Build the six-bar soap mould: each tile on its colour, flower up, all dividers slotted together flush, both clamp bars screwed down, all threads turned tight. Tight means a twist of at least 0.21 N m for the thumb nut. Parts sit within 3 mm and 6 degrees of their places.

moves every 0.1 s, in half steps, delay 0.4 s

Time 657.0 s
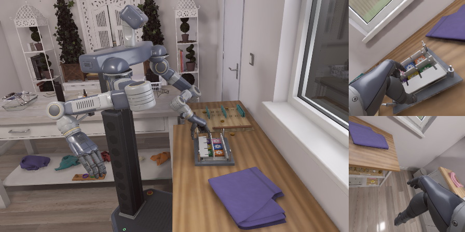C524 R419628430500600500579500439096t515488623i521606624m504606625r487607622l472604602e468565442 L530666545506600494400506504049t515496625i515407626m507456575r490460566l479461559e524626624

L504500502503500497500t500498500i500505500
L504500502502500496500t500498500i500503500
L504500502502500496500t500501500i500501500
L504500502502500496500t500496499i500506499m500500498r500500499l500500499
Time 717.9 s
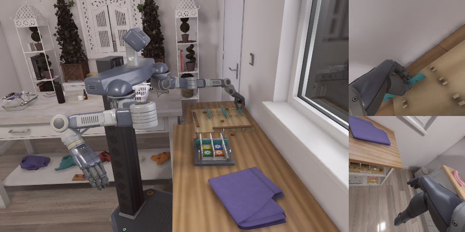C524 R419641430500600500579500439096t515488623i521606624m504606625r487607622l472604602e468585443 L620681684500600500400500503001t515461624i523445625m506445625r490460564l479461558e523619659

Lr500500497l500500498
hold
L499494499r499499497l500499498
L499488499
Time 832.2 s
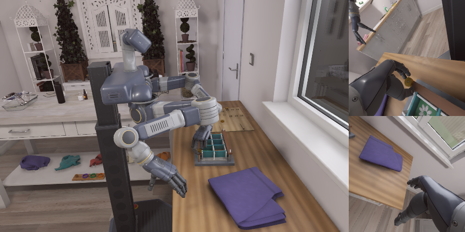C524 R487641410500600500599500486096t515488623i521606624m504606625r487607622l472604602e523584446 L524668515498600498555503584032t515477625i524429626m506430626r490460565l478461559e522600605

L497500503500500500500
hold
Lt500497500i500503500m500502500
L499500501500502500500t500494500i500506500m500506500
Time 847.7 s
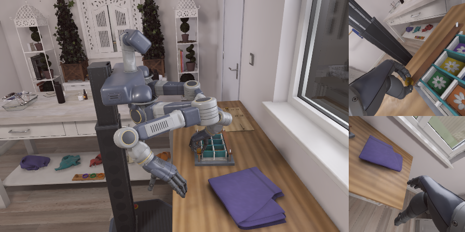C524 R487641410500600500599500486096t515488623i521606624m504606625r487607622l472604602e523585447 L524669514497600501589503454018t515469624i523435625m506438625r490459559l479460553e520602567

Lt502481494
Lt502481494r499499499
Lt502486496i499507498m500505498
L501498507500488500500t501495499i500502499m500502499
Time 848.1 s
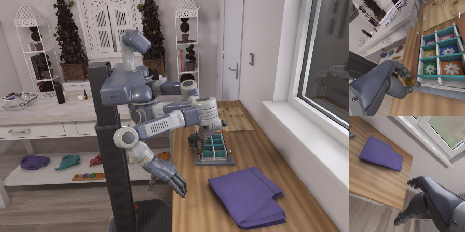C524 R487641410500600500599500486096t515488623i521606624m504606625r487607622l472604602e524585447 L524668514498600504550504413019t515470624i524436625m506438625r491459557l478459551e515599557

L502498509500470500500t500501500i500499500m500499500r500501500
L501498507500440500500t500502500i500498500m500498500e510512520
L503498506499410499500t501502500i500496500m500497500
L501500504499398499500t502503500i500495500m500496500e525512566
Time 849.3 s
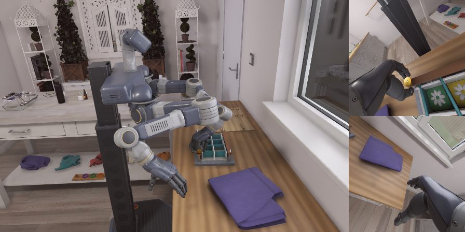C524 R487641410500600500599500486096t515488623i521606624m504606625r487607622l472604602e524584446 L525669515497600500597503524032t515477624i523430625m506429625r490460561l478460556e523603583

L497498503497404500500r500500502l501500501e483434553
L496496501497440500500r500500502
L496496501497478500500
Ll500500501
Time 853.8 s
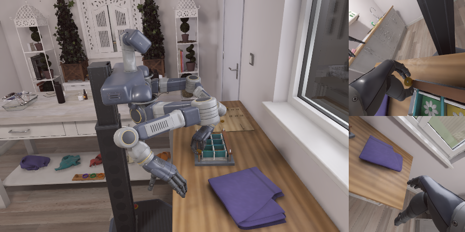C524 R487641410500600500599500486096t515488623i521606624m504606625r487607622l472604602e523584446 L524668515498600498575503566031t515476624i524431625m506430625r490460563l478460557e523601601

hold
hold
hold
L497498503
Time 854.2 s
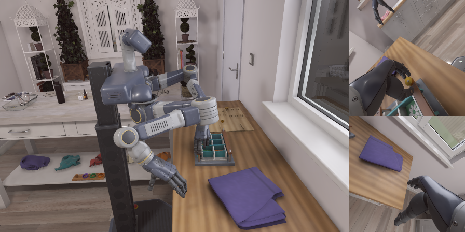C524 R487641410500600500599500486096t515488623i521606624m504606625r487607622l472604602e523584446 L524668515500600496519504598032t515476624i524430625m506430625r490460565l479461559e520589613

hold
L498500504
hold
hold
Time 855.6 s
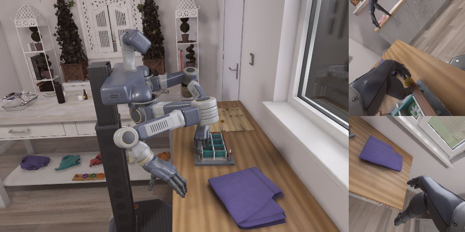C524 R487641410500600500599500486096t515488623i521606624m504606625r487607622l472604602e523584446 L524668515499600496533504594023t515473624i524434626m506434625r490460566l478461560e521594612

L496498501503604500500t503469487i498518493m499514493r500500497e499506377
L497498503501604499500t504468487i498518494m499514494r500500497l501500498e489494378
L496498504500604500500l501500498
L496498504501606499500t504470487m500513495r500500497l500500498
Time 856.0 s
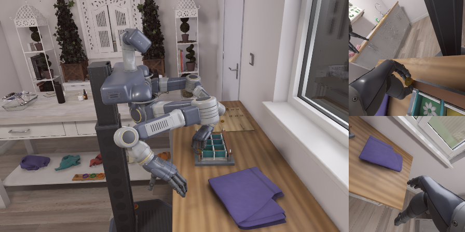C524 R487641410500600500599500486096t515488623i521606624m504606625r487607622l472604602e524584446 L525668515498600497582504557019t516470624i523435626m506436625r490460565l479461559e523602598

L496498504503606500500t503473489i497516494m500511495r500500497l500500498e468486408
L498498504503604500500t503476491i497513495m500509496l500500498
L498498504501596499500t502479493i498512496m500507497r500499497l500499498
L498498504501560499500t502481494i498511497l500499498
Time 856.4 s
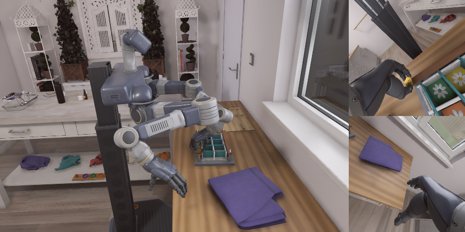C524 R487641410500600500599500486096t515488623i521606624m504606625r487607622l472604602e524584446 L524669514496600500598504482018t515470624i524436625m505438624r490460561l479461556e521603573

L498498504501522499500m500506498
Lt502482494r499499499l500499499
Li499510497
L498498504500496500500t501487496i499508498m500504498e500494497
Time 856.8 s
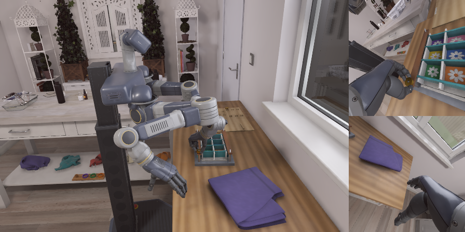C524 R487641410500600500599500486096t515488623i521606624m504606625r487607622l472604602e524584447 L524669514498600503558504418018t515470624i523436625m505438624r491460558l479460553e516600558

L500498506500486500500t500496499i500503499m500502499r501500500
L501498507500472500500t500501500i500499500m500499500l500501500
L498498507497440500500t501502500i500498500m500498500
L500500506499410499500t501502500i500496500m500497500e520518546
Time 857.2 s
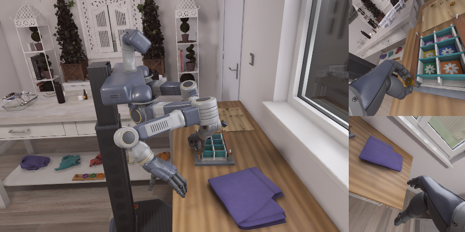C524 R487641410500600500599500486096t515488623i521606624m504606625r487607622l472604602e524584447 L524668514498600504549505413019t515471624i523436626m505438625r490459557l478459551e515599556

L500500506500398500500t502503500i500495500m500496500
L500498503499396501500t501503500i500495500m500495500r499500503l501501502e527510578
L499498501499396501500t500502500i500497500r499501504l501501505
L497498503500396500500m501497500r499501507e519506613
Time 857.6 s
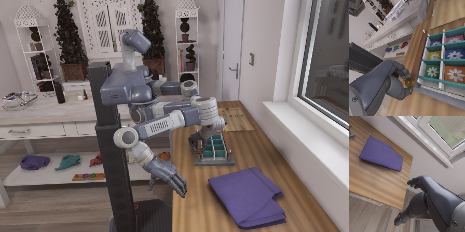C524 R487641410500600500599500486096t515488623i521606624m504606625r487607622l472604602e524584447 L524668515497600503568504427023t513474624i523435626m505436625r491459557l478459551e517601559

L496498501499396501500e511500617
L499496501497396500500r500500504l500500502
L499498501497396500500r500500502l500500502e493490612
L496498501497396500500r500500502
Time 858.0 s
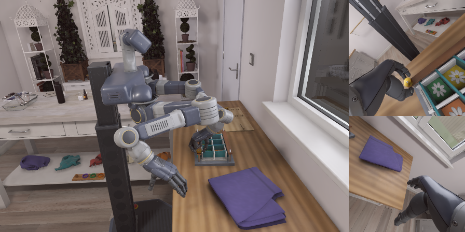C524 R487641410500600500599500486096t515488623i521606624m504606625r487607622l472604602e524585447 L524669515496600500600504505032t515477624i523430626m505431625r490459560l479461555e523603583

Re500500503 L497498503499396501500l500500502e483454583
L496498501499404501500
L496496501497440500500
hold
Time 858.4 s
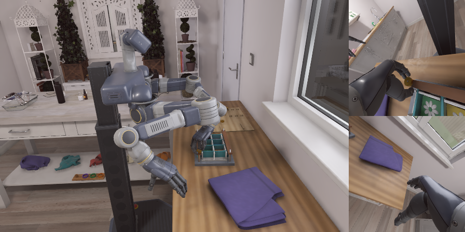C524 R487641410500600500599500486096t515488623i521606624m504606625r487607622l472604602e523584446 L524669515497600498574504567032t515477624i523430626m506429625r490460565l479461557e523602601

hold
L500500503500500500500
hold
Lt500497500i500505500m500504500
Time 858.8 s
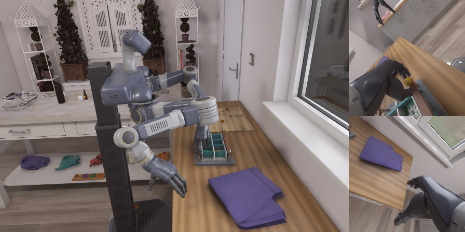C524 R487641410500600500599500486096t515488623i521606624m504606625r487607622l472604602e523584447 L524668515499600496519504598032t515477624i523429626m506429625r490460566l478461559e520590613

L497498500500504500500t500496500i500506500
L497500500500510500500t500496500m500504500
L497500500500520500500t500496500m500504500
L499500501500532500500t500497500i500501499m500504500e506532486
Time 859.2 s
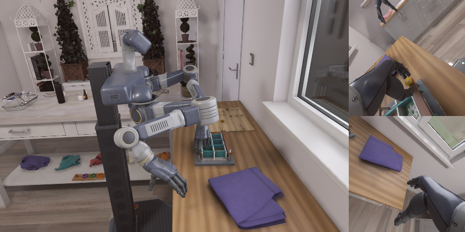C524 R487641410500600500599500486096t515488623i521606624m504606625r487607622l472604602e523584447 L524668515499600496518505598032t515477624i523429626m506429625r490460566l478461559e520590614

L499500501500552500500t500497500m500504500
L499500501500568500500t501495499i500506499m500502499e512546454
L497500503500584500500t502482494i499512497m500508496r500500498l501500498
L497500503500598497500t502477492i498515496m499510495r500500497e515522400
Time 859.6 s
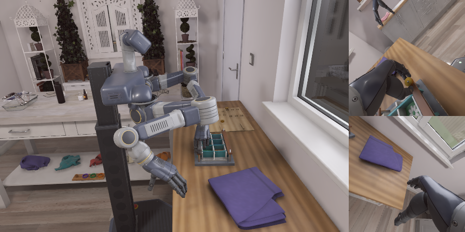C524 R487641410500600500599500486096t515488623i521606624m504606625r487607622l472604602e523584447 L524668515498600496529504596023t515472624i524434626m506435625r490460566l478461559e521595612

L497500503501604499500l501499497
L497498503501606499500t502476492i497515496m500511496r500500497e499500377
L497498503500604500500t503474490i497516495m500513495r500500497l501500498
L497498503500604500500t503471488i497517494l500500498e479494384
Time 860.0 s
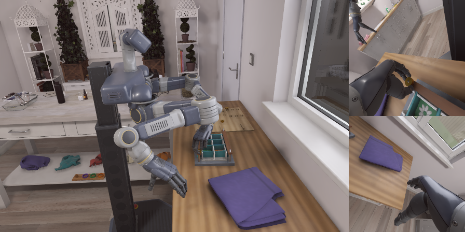C524 R487641410500600500599500486096t515488623i521606624m504606625r487607622l472604602e523584446 L524668515497600497569505572020t515470624i524435626m506436625r490460566l479461559e523603604

L496500504501604499500t502478492i498513495m500510496r500500497l500500498
L496500504501604499500t502480493i498512496m500509497l500500498e470488408
L497498503501604499500t502479492r500499497l500499498
L498498504501598499500t502478492l500499498e478478449
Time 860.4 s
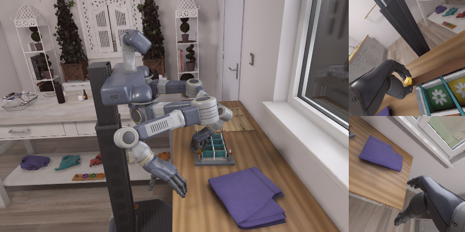C524 R487641410500600500599500486096t515488623i521606624m504606625r487607622l472604602e523584447 L524669514496600499600504501018t515470624i524436626m506437625r490460562l479460556e523604579

L498498504500560500500t501485496i498508498m500505498r500499498l500499498
L498498504500520500500t501486496r500499498
Ll500499499
Lt502484495r499499499
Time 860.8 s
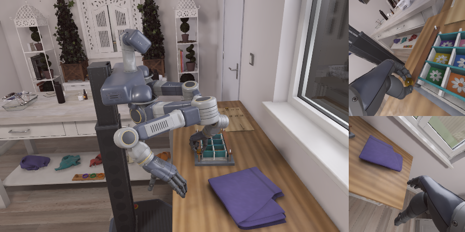C524 R487641410500600500599500486096t515488623i521606624m504606625r487607622l472604602e523584447 L524669514497600503571504430018t515470624i524437625m506437625r490460559l479460553e517601560

Lt501487496i499506498m501504498
L498498504500488500500t500496499i500502499m500501499r500500501
L498498504500472500500t500501500i500499500m500499500r501500500l500501500
L498500504499440499500t500502500i500498500m500498500e512514519
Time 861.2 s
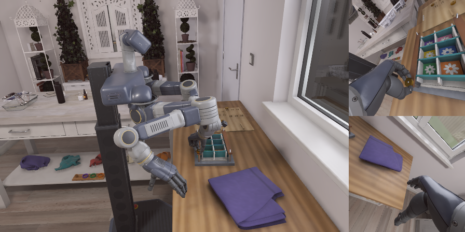C524 R487641410500600500599500486096t515488623i521606624m504606625r487607622l472604602e524584447 L524668515498600504549504413019t514471624i524437626m505437625r490458556l478458551e515599557

L498500504499410499500t501503500i500497500m500497500
L498500504500398500500t501504500i500496500m500496500e524514565
L497498503499396501500t501504500i500495500m500495500r499500503l501502502
L497498503497398500500t501502500r499501504l501501505e527510598
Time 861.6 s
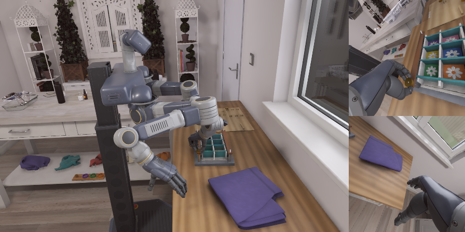C524 R487641410500600500599500486096t515488623i521606624m504606625r487607622l472604602e524584447 L524668515497600504562505422022t513473624i524436626m505436625r491458557l478459551e516600557

L497498503497398500500r499501508e520502609
L497498500497396500500m501499500r500501506l500500503
L497498500497396500500t500499500l500500502e502500618
L497498500497396500500r500500502l500500502e493488612
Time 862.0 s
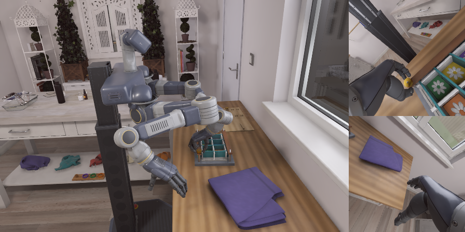C524 R487641410500600500599500486096t515488623i521606624m504606625r487607622l472604602e524584447 L524669515496600501599504486031t514477624i524431626m506431625r490458558l478460552e521602571

L499496501497396500500r500500502
L496496501497398500500l500500502e483458580
L496496501497404500500e483428553
L496496501496440501500
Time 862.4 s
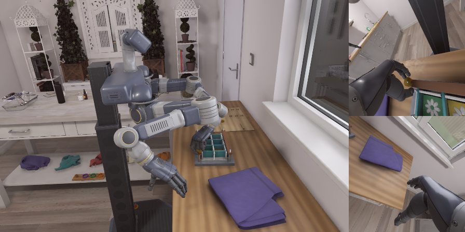C524 R487641410500600500599500486096t515488623i521606624m504606625r487607622l472604602e523584446 L524669515498600498581503559032t515477624i524430626m506430625r490460564l478460557e524603595

L497498500496478501500
Ll501500501
hold
L497498503
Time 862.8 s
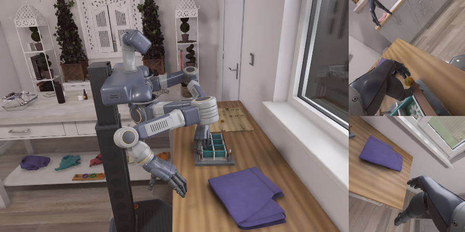C524 R487641411500600500599500486096t515488623i521606624m504606625r487607622l472604602e523584446 L524669515500600497522503597032t515477624i524430626m507430625r490460566l478460559e520592612

hold
L497498503500502500500t500496500i500506500m500504500
L499500501500506500500
L497500500501514499500t500496500i500506500m500504500
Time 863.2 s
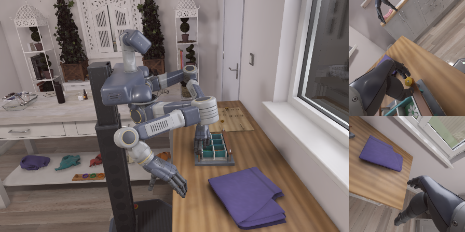C524 R487641410500600500599500486096t515488623i521606624m504606625r487607622l472604602e523584447 L524669515499600495518505598032t515477624i524430626m507430625r490460566l479460560e520590613

L497498500501526499500t500496500i500501499m500504500e505524493
L499500501501540501500m500504500
L499500501501558501500t500499500m500499500e510544466
L499500501500574500500t501490497i499507499m500505498r500500499l500500499
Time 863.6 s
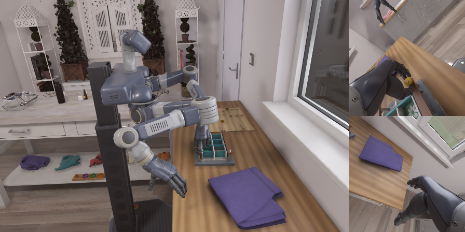C524 R487641410500600500599500486096t515488623i521606624m504606625r487607622l472604602e523584447 L524669515499600495521505598025t515473624i524434626m507433625r490460566l479460560e520591614

L497500500500586500500t502477492i498513497m499511495r500500497l500500497e514530423
L497500500500592500500t503467486i497518494m499516493
L497498500500596500500t502468486r500500497e505508390
L497498500500596500500t502468486i498517494m500515493r500500497l501499498
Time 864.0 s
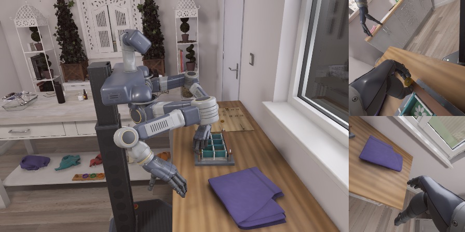C524 R487641411500600500599500486096t515488623i521606624m504606625r487607622l472604602e523584447 L524669515498600497555504584023t515472624i524434625m506434625r490460566l479460560e521599610

L497498500501596499500i498517494l501499498
L494498500501578499500t501470488i498516495m499515494r500500497l501499498e486496407
L496498501500540500500t501472488i497514495m499514494r500500497l500500498
L496496501500512500500t499474490i497512496m499511496l500500498
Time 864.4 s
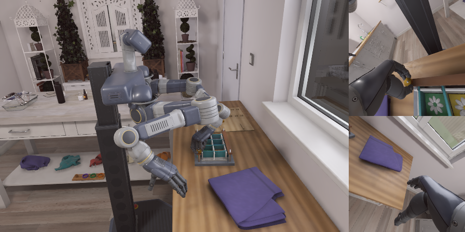C524 R487641410500600500599500486096t515488623i521606624m504606625r487607622l472604602e523584447 L524669515496600499596504528018t516469624i523437625m506436624r490460563l479460557e524604591

Lt498477492i498511497m500509497r500499497l500500498
L496498501t497480493i499510497m500508497l500500498
L496498501501522499500t497482494i499509497m500507497l500499498
L496500501500566497500t497484494i499508497m500506497r499499499e482494435
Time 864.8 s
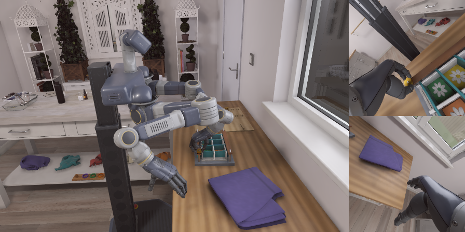C524 R487641410500600500599500486096t515488623i521606624m504606625r487607622l472604602e523584447 L524669515495600501599505484018t517470624i523437625m506437625r490460559l479459554e521603573

L494498500500576497500t497485495l500499499
L494498500501544499500t497481494i499509497r500499499
Lt496475491i498512496m500508497r500498499
Lt495472489i498514495m500509496
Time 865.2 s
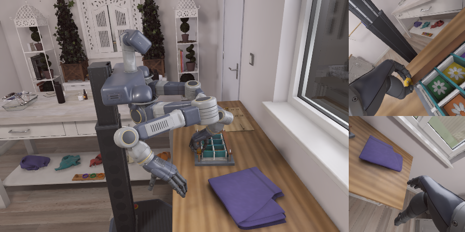C524 R487641410500600500599500486096t515488623i521606624m504606625r487607622l472604602e523584447 L524669515496600501596505471019t517471624i524437625m506437625r490459557l478459551e521603571

hold
L496498504500518500500t495472489
L496498504500556500500e486488467
L496498504500566497500t494473490i498513496
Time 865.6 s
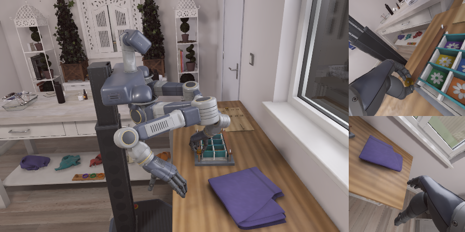C524 R487641410500600500599500486096t515488623i521606624m504606625r487607622l472604602e523584447 L524669515496600503584505446019t519471624i524437625m506438624r490457556l478458551e518602563

L496498504500538497500
Lt496475491m501506498
Lt495476491i498513496
Lt495477492i498512496m501505498
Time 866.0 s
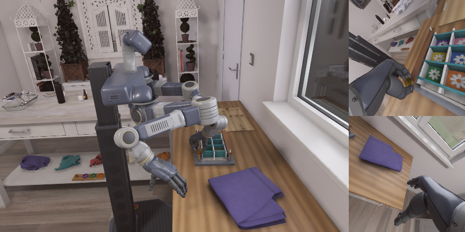C524 R487641410500600500599500486096t515488623i521606624m504606625r487607622l472604602e523584447 L524669514497600503564504423018t516471624i524437625m505439624r490457556l478458551e516600558

L500498506501498499500t497487496i499507498m500503499
L500498506501490499500t500499500i499500500m500501500
L500498506500478500500t501501500i500498500m500499500
L500498506500460500500t501502500i500497500m500497500e506504516
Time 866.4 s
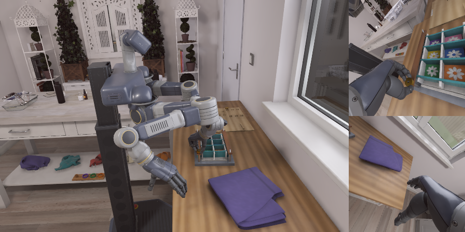C524 R487641410500600500599500486096t515488623i521606624m504606625r487607622l472604602e523584447 L524669514497600503560504420018t516471624i525437625m506439624r490457556l478458551e516600558

L500498506500442497500t501502500i500496500m500496500
L501500504500424497500t501503500i500494500m500494500r500501502l500501501
L500500503499412499500t500502499i499496500r500502503l500502504e524508568
L498498504499408499500t499501500m500496501r500502507l501503504
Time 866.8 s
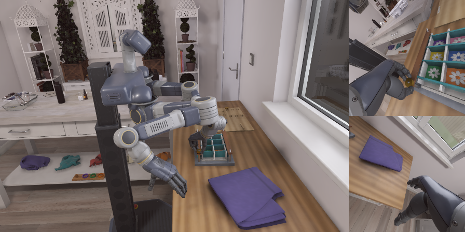C524 R487641410500600500599500486096t515488623i521606624m504606625r487607622l472604602e524584447 L524668515496600503573505432023t515474624i525435625m506437625r490457556l478458551e517601560

L498498504500406500500i499499500r500500505l501501505e519506599
L499500501499406501500r500501503
L499498501499408499500r500500502l500500503e506500602
L499498501499408499500r500500502l500501502
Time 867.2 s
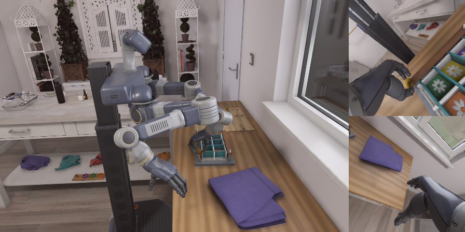C524 R487641410500600500599500486096t515488623i521606624m504606625r487607622l472604602e524584447 L524669515496600501598504479031t516477624i524430625m506432625r490458558l478460553e520603570

L497498503499424499500r500500502l500500502e495490583
L496498501497462500500m501499500r500500502
hold
L500498500500500500500r500501501
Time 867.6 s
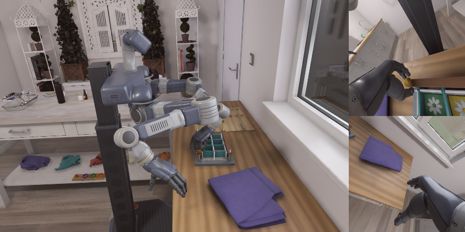C524 R487641410500600500599500486096t515488623i521606624m504606625r487607622l472604602e523584447 L524668515497600499588503548032t515477624i524430625m506430626r490459563l479461557e524603592

L499500501500500500500
hold
L497500503500502500500t500495500i500505500m500506500
L499500501500506500500
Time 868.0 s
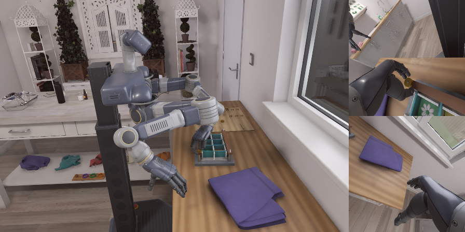C524 R487641410500600500599500486096t515488623i521606624m504606625r487607622l472604602e523584447 L524668515497600497572504569032t515477624i524430625m507429626r490459565l478461559e523602603

L499500501499514499500t500495500i500505500m500506500
L499500501499524499500t500495500i500505500m500501500
L499502501500540500500t500496499i500502500m499504499e504506453
L499500501500558500500t501483495i499508498m499510496r500500498l501500499
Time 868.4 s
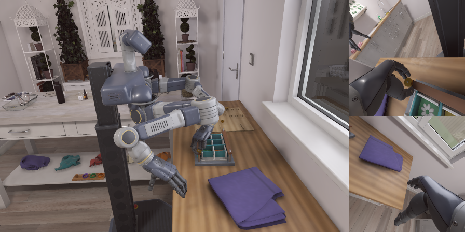C524 R487641411500600500599500486096t515488623i521606624m504606625r487607622l472604602e523584447 L524669515497600497573504568028t515475625i524432625m507432626r490460566l478461559e523602602

L499500501501574499500t502473489i498512495m499515493r500500497l501500497e500500411
L497500500501588499500t501472488i498514495m500515493
L497498500501596499500i498514495m500515494r500500497e484492390
L497498503500598500500t494473489i498516494r500500497l500500498
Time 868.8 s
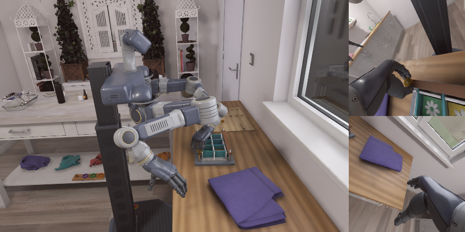C524 R487641410500600500599500486096t515488623i521606624m504606625r487607622l472604602e523584447 L524669515496600498588504548021t516471624i524436626m506434626r490460566l478461559e523604597

L497496506500580500500t490474489m500512495l500500498
L497496503500540500500t487477491i498514495r500500497l500499498
L499496501500512500500t484480492i499510497m501512495l501499498
Lt493482494i499507498m500510496r500499497l500499498
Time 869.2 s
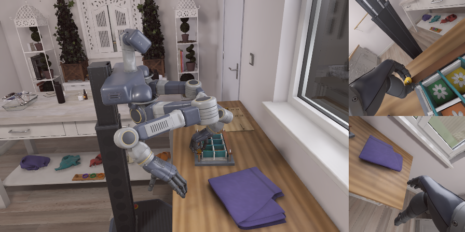C524 R487641410500600500599500486096t515488623i521606624m504606625r487607622l472604602e523584446 L524669515496600501599504483015t525467623i524436625m505438624r490460562l479461556e522603576

Lt494485495i499505499m500510496l500499498
L495498491499512499500t494489496i499502499m500508496
L492498488499540499500t493492497i499502499m500507497r499499499l500499498e485488460
L492496485499548499500t492494498i499501500m500506498
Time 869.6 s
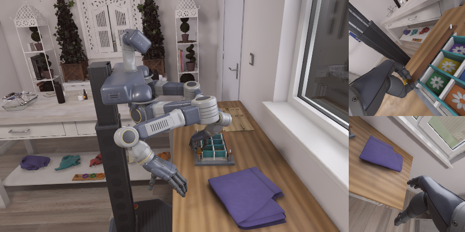C524 R487641411500600500599500486096t515488623i521606624m504606625r487607622l472604602e524584447 L525669516496600502590505457011t523465623i523442624m506437625r490460559l479460553e519603566

L494496487497528500500t491493498i499503499m500507498r500499499
Lt490491497i499505498m500508497r500499499
Li499506498
Lt489493498m500508497r500499499
